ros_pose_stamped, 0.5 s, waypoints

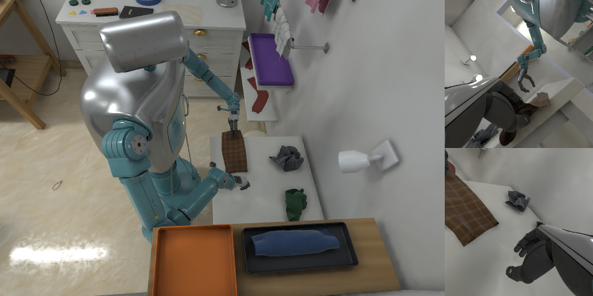R 431 -126 58, 0 0 -100, 92 40 0, 33, tips 15 23 124, 21 71 125, 4 71 125. L 370 193 19, 18 -75 -64, -15 62 -77, 13, tips 15 -30 124, 21 -57 126, 4 -58 125. Base. Camera 357 -536 1079, -2 51 -86, 98 17 8
right_pose: {position: {x: 0.4315, y: -0.1255, z: 0.0580}, orientation: {x: -0.550, y: -0.835, z: 0.000, w: 0.000}}
right_gripper: {position: 0.0331}
right_thumb: {thumb_x: 0.0149, thumb_y: 0.0229, thumb_z: 0.1242}
right_index: {index_x: 0.0210, index_y: 0.0710, index_z: 0.1253}
right_middle: {middle_x: 0.0036, middle_y: 0.0710, middle_z: 0.1251}
left_pose: {position: {x: 0.3701, y: 0.1935, z: 0.0186}, orientation: {x: -0.106, y: 0.899, z: -0.422, w: 0.048}}
left_gripper: {position: 0.0131}
left_thumb: {thumb_x: 0.0154, thumb_y: -0.0296, thumb_z: 0.1244}
left_index: {index_x: 0.0209, index_y: -0.0571, index_z: 0.1259}
left_middle: {middle_x: 0.0043, middle_y: -0.0584, middle_z: 0.1254}
base: {forward: 0.0000, left: 0.0000, turn_left: 0.000}

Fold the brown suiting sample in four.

right_pose: {position: {x: 0.4315, y: -0.1257, z: 0.0581}, orientation: {x: -0.550, y: -0.835, z: 0.000, w: 0.000}}
right_gripper: {position: 0.0334}
right_thumb: {thumb_x: 0.0150, thumb_y: 0.0226, thumb_z: 0.1242}
right_index: {index_x: 0.0210, index_y: 0.0711, index_z: 0.1252}
right_middle: {middle_x: 0.0036, middle_y: 0.0711, middle_z: 0.1251}
left_pose: {position: {x: 0.3693, y: 0.1972, z: 0.0148}, orientation: {x: -0.106, y: 0.899, z: -0.421, w: 0.048}}
left_gripper: {position: 0.0002}
left_thumb: {thumb_x: 0.0155, thumb_y: -0.0389, thumb_z: 0.1245}
left_index: {index_x: 0.0210, index_y: -0.0466, index_z: 0.1243}
left_middle: {middle_x: 0.0043, middle_y: -0.0489, middle_z: 0.1255}
base: {forward: -0.0002, left: 0.0001, turn_left: 0.001}
